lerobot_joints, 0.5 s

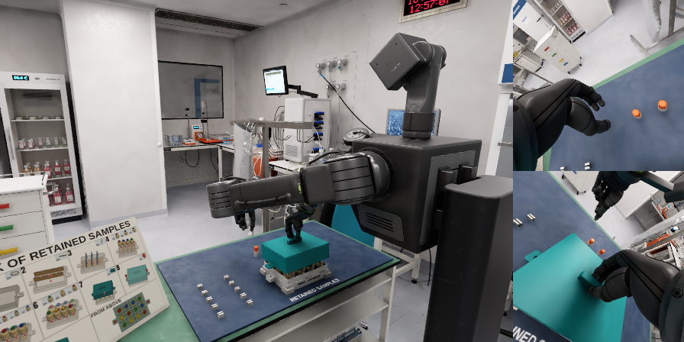R joints 95 4 -119 110 55 -74 117, 416 55 1050, -12 -3 -99, 99 0 -12, 10, tips 12 28 105, 20 51 105, 5 51 106, -9 35 49, -18 35 44. L joints 71 36 -88 91 44 -70 80, 593 144 1046, -8 -9 -99, -96 -26 10, 24, tips 12 -21 104, 20 -58 105, 5 -58 105, -8 -34 55, -18 -33 49. Torso joints 905. Base. Camera -328 695 1515, 82 -53 -22, -54 -84 1
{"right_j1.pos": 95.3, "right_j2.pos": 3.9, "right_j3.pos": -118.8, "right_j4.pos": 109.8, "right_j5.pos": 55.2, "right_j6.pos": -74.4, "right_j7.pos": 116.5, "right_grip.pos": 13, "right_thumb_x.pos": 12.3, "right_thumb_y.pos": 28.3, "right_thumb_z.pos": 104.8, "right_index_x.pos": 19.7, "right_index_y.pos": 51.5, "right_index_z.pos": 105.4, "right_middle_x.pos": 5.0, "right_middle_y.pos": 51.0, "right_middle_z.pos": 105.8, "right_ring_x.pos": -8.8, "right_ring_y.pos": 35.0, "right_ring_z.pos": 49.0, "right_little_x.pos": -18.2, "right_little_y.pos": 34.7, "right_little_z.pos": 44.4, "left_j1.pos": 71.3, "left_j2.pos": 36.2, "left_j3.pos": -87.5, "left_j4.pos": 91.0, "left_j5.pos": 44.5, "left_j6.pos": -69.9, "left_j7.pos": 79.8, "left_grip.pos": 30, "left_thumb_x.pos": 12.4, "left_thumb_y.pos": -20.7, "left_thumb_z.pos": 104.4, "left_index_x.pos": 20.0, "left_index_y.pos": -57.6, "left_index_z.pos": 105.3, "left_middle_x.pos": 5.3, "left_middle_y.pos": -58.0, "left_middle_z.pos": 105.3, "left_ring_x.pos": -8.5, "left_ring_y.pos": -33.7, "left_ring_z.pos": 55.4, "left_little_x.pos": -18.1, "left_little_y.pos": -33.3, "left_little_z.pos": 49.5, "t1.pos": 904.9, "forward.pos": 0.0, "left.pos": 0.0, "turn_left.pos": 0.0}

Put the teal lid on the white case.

{"right_j1.pos": 93.0, "right_j2.pos": 2.7, "right_j3.pos": -121.5, "right_j4.pos": 109.4, "right_j5.pos": 50.0, "right_j6.pos": -74.7, "right_j7.pos": 118.5, "right_grip.pos": 0, "right_thumb_x.pos": 12.8, "right_thumb_y.pos": 35.9, "right_thumb_z.pos": 102.8, "right_index_x.pos": 19.5, "right_index_y.pos": 48.7, "right_index_z.pos": 104.5, "right_middle_x.pos": 5.4, "right_middle_y.pos": 46.4, "right_middle_z.pos": 104.0, "right_ring_x.pos": -8.9, "right_ring_y.pos": 35.1, "right_ring_z.pos": 48.8, "right_little_x.pos": -17.9, "right_little_y.pos": 34.7, "right_little_z.pos": 44.4, "left_j1.pos": 71.3, "left_j2.pos": 36.2, "left_j3.pos": -87.5, "left_j4.pos": 91.0, "left_j5.pos": 44.5, "left_j6.pos": -69.9, "left_j7.pos": 79.8, "left_grip.pos": 31, "left_thumb_x.pos": 12.6, "left_thumb_y.pos": -20.6, "left_thumb_z.pos": 104.4, "left_index_x.pos": 20.0, "left_index_y.pos": -57.6, "left_index_z.pos": 105.3, "left_middle_x.pos": 5.3, "left_middle_y.pos": -58.2, "left_middle_z.pos": 105.4, "left_ring_x.pos": -8.5, "left_ring_y.pos": -33.7, "left_ring_z.pos": 55.4, "left_little_x.pos": -18.0, "left_little_y.pos": -33.3, "left_little_z.pos": 49.5, "t1.pos": 904.9, "forward.pos": 0.0, "left.pos": 0.0, "turn_left.pos": 0.0}
